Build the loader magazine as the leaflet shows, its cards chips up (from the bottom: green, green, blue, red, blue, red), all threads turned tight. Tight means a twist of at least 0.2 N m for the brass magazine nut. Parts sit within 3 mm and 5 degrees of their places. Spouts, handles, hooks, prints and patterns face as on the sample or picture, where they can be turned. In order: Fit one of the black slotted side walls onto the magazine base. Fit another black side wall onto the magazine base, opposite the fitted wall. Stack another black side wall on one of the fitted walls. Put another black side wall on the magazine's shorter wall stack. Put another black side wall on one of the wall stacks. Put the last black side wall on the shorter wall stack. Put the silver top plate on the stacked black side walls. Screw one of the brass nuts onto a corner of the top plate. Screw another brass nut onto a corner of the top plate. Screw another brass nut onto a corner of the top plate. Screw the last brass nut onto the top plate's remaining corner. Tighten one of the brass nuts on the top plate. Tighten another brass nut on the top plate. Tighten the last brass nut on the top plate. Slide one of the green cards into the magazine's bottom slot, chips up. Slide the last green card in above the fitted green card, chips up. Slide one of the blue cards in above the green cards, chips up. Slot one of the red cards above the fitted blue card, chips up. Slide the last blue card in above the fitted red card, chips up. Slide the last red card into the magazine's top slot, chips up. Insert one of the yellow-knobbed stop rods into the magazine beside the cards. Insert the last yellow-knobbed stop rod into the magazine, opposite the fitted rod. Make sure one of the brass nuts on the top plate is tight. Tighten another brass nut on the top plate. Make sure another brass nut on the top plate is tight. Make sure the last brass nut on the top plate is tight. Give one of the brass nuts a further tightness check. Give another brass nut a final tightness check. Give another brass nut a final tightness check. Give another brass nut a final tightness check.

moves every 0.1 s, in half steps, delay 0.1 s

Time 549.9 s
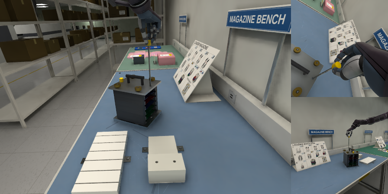C525 R502520406501600504551496586008t514532603i520555605m503551602r492534555l482533550e478469318

hold
hold
R496522499500498500500
R497546500
R497568500
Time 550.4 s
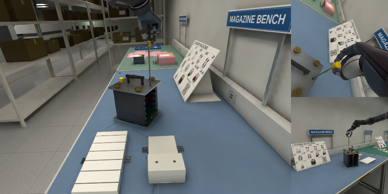C525 R502523406501600503551497586008t514532603i520555605m503551602r492534555l482533550e477471319

R497572500
R497576500
R497576500
R497574500
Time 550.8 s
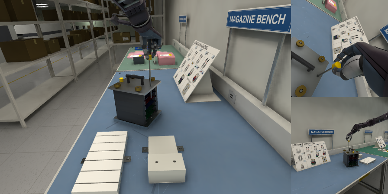C525 R502536406501600504551497586008t514532603i520555605m503551602r492534555l482533550e475477321

R497570500e489526517
R497562500
R497552500
R497546500
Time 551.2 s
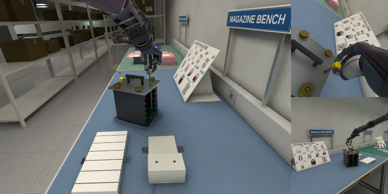C525 R502549406501600503550497586008t514532603i520555605m503551602r492534555l482533550e473482324

R497538500
R497524500
hold
hold
